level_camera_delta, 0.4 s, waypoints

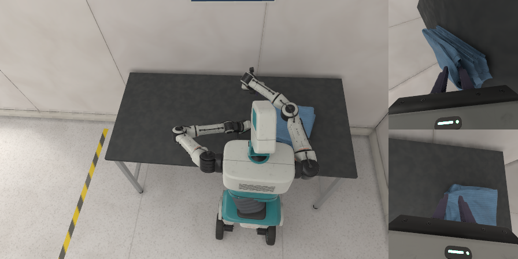R 276 1546 1159, 39 89 24, 88 -28 -38, 32. L 289 1660 979, 88 43 21, -47 86 20, 32. Base. Camera 2553, -8 86 51, 100 9 0

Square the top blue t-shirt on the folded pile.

R500500500 L396444483504500507500 B500500500
